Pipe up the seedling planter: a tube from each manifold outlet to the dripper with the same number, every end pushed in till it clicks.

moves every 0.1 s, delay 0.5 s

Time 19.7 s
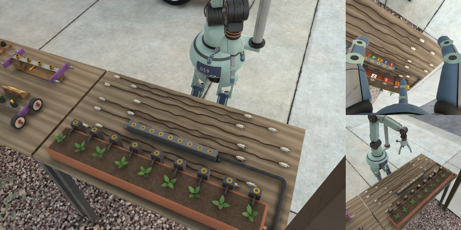C549 R552692476500600499590500457142t500418647i571541647m429541647e548602558

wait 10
B505501500
B516503500
B531505500
B545507500
B553508500
B556509500
B553508500
B543507500
B531505500
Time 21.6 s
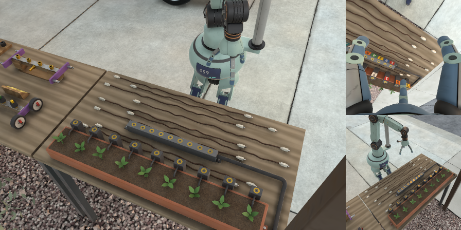C549 R550692470500600499590499457142t500418647i571541647m429541647e546602552

B516503500
hold
hold
hold
hold
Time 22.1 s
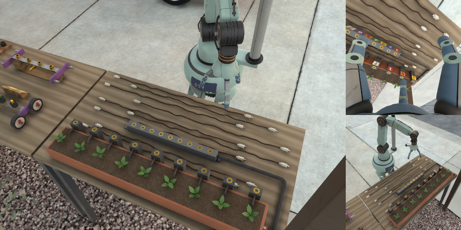C549 R541693441500600500590500457142t500418647i571541647m429541647e538602524

hold
hold
hold
hold
R500505500e500504500
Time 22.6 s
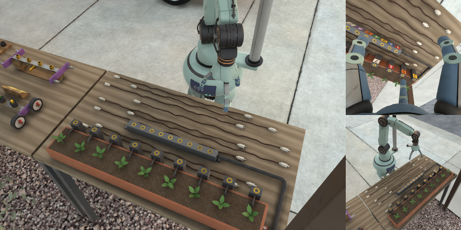C549 R541692439500600499590500457142t500418647i571541647m429541647e537602521

R500511500e500511500
R501517502e499520501
R501520502500500500500e499524501
R500523501e499524499
R499524498e500522499
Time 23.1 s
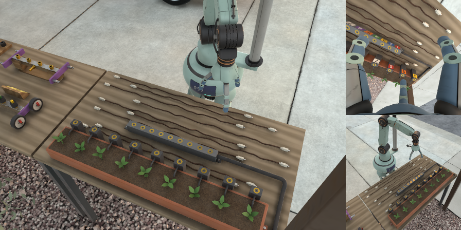C549 R541692438500600499590500457142t500418647i571541647m429541647e537602521

R499521498e500521500
R500519500e500521500
R500519500e500521500
R500520499e499521500
R500520499e499520500
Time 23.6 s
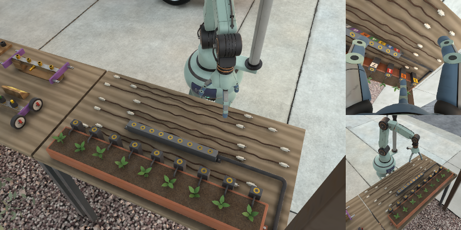C549 R541702439500600500590500457142t500418647i571541647m429541647e537611521

R500520500e499519500
R500520500e499519500
R500520500e499519500
R500520500e499520500
R500520500e498521500
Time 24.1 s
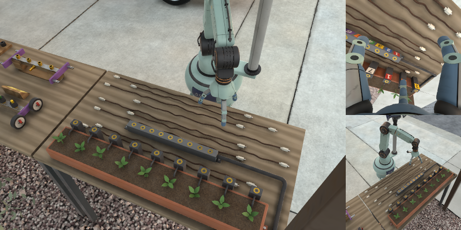C549 R541714438500600500590500457142t500418647i571541647m429541647e536623520

R500520500e498520500
R499519500e498520500
R500513500e498519502
R500506500e498512502
R500501500
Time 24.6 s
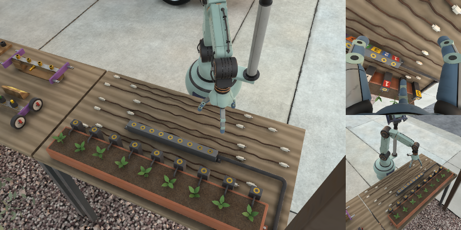C549 R541725438500600500590500457142t500418647i571541647m429541647e536634520

hold
hold
hold
R501500499500502500500t500501500i499500500m501500500
R504497495500514500500t500512500i490494500m510494500
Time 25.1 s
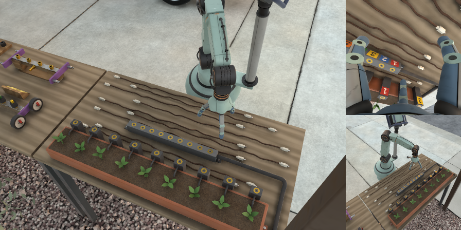C549 R541733438500600500590500457142t500418647i571541647m429541647e535644521

R507493491500526500500
R510490488500533500500t500511499i491495499m509495499
R511489487500537500500t500507499i491495499m509495499
R511490487501538500500t500506500i490495500m510495500
R511490486500538500500t500505500i490494500m510494500
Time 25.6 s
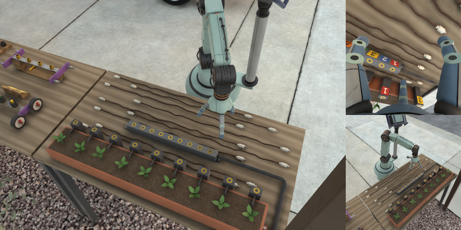C549 R541733438500600500590500455142t500418647i571541647m429541647e535644521

R511492484500537500500t500506500i489494500m511494500
R512493482500537500500t500507500i490494500m510494500
R513496479500537500500t500508500i490494500m510494500
R514497477500538500500t500508500i490494496m510494496
R515499474500539499500t500508500i490494493m510494493
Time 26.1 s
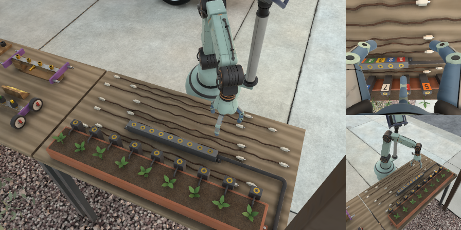C549 R546727432500600500547500412113t500434646i555532646m445532646e536645515

R516502471500538499500t500509500i489494489m511494489
R517504469500538499500t500510499i489494489m511494489
R517506467500537499500t500512494i490494493m510494493
R518508464500537499500t500512490i491494496m509494496
R518511462500538499500t500512488i494497499m506497499
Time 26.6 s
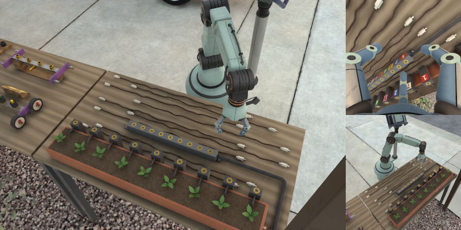C549 R552724421500600501477501403083t500445647i540523646m460523646e538649505

R519514462499538499500t500511491i495497499m505497499
R518518462499537499500t500509495i496498500m504498500
R516525467499532499500t500507499
R512532475499525499500t500505500
R507533486499514499500t500505500
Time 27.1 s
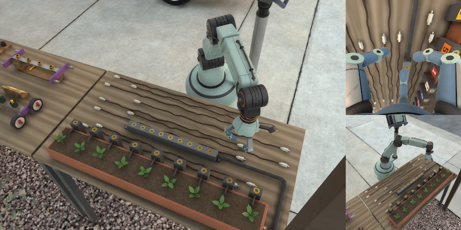C549 R561726403503600501419503442047t500461641i524514633m476514633e544659488

R502531495499505500500i499499499m501499499
R500523500499501500500t500506498i494497497m506497497
R500517500t500502499i497498499m503498499
R500509500t500500501i501501501m499501501
Rt500498501
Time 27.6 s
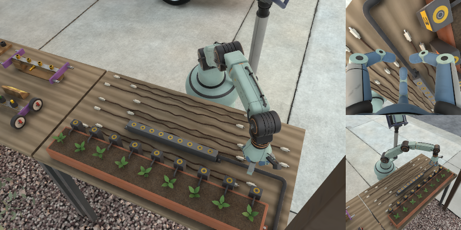C549 R569738384504600499400504501029t500475633i518511633m482511633e550676470

Rt500499501
hold
R500501499i501500500m499500500
R499504495
R499509492499499499500
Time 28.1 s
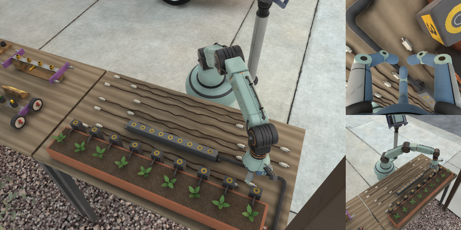C549 R570750383505600498400505506021t500480632i515509631m485509631e550678469

R500515492498498498500
R500520494498498497500
R500520497
R500518499
R500513500
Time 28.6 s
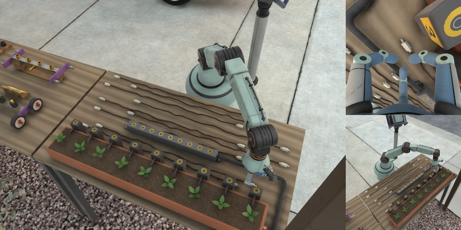C549 R570751381505600497400505505026t500479633i518510633m482510633e550679468

R500508500
R500504500
hold
hold
hold
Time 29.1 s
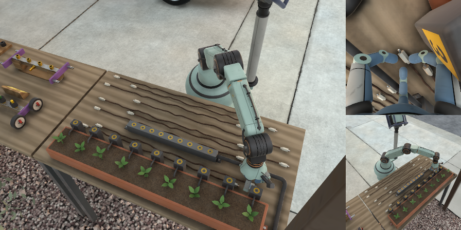C549 R570760379508600495400508503026t500479633i518510633m482510633e549682466

R500501500
R500502500
R500503500
R500504500
R500504501
R500503501
R500500500
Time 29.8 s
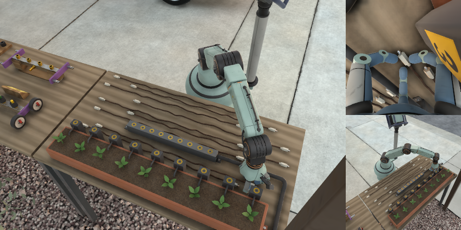C549 R570762379508600495400508503026t500479633i518510633m482510633e549683466

hold
hold
hold
hold
hold
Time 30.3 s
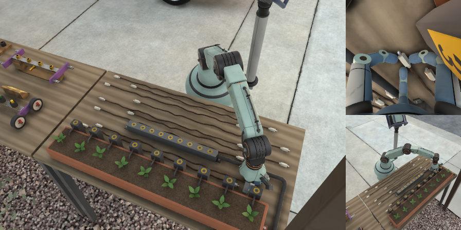C549 R570764379508600495400508503026t500479633i518510633m483510632e549683466

R500501500t500505500i496498500m504498501
hold
Rt500500499i499500500
R501501499t500498499m504498500
R501495499i501500499m504497500
R500486500m504498500
R500474500i501500500m504497500
R502467503500499500500m505498500
R509469513500495500500m504498500
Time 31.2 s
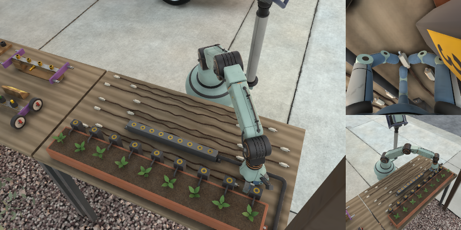C549 R570763379508600495400508503021t500481633i517510633m486508633e549683466

R518473525500491500500m505497500
R523485534501488500500t500501500i499499499m501499499
R527495539501487500500t500504499i496497498m503498497
R528501541500486500500t500505500i496498500m502499500
R527501541500486500500t500505501
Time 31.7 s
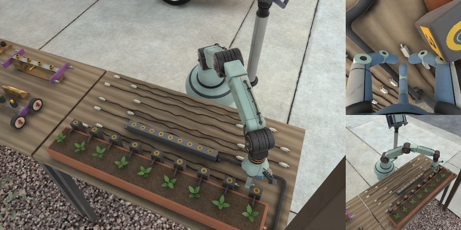C549 R571752380508600495400508501017t500480632i518510632m492505633e549680467

R527502540501487500500t500504501i497499501
R527505539501487500500t500504500i496498500
R522515531501487500500t500505500i496498500
R515525523501488499500t500505500i496497500
R508529512501491499500t500505500i496498500
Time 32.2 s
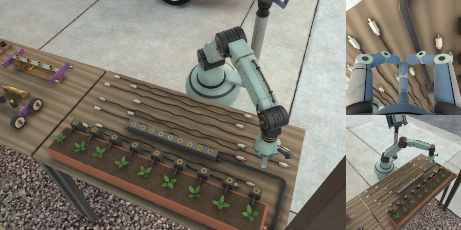C549 R585747400508600497403507478009t500484632i515508632m496502632e552666480

R503526504500494500500t500505500i496497500
R500520500500497500500t500506499i495497499
R499513500i495497499
R500507500t500502498i498499498m502497498
Rt500504497i496498497m505496496
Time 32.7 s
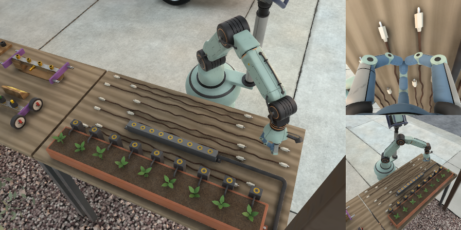C549 R597755416509600500411508456002t500490633i510506633m496503633e554660488

hold
hold
R500492500500502500500t500502498i497499498m502497497
R499483499500506500500t500495499i503502499m496501499
R495477493500511500500t500488500i508505499m489505499
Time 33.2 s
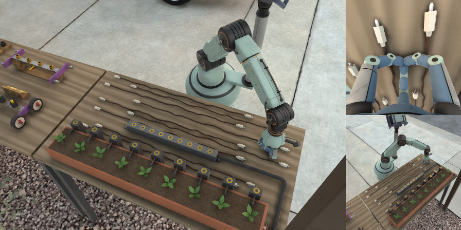C549 R598763417509600500413508452000t500493634i508505634m495504634e556662485

R490475486501516501500t500486501i510506500m487507499
R484476476501520501500t500491500m490505500
R479477467501522501500m494503500
R476479463502523501500
R475482462502523501500
R473483460501522501500
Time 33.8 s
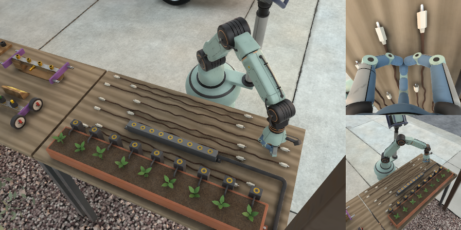C549 R597756415509600499408508460006t500488633i510506632m492505633e555661487

R474487461501519501500
R476496464501511502500
R480505469
R488516481500500501500
R495523493500500501500
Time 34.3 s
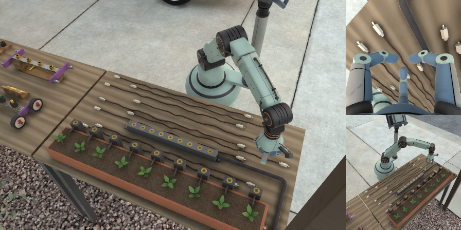C549 R585744398507600499400507501026t500479633i518510633m482511633e553666480

R500521499
R501516500
R500508500500500500500
hold
R500500500
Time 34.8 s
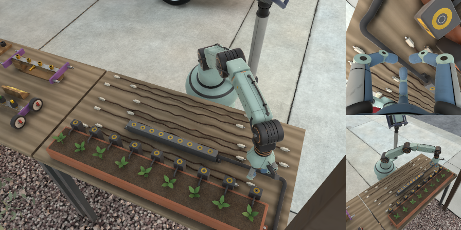C549 R572744382505600500402505519026t500479633i518511633m482511633e552681467

hold
R500501499
R499505496
R498511493501500500500
R498518493
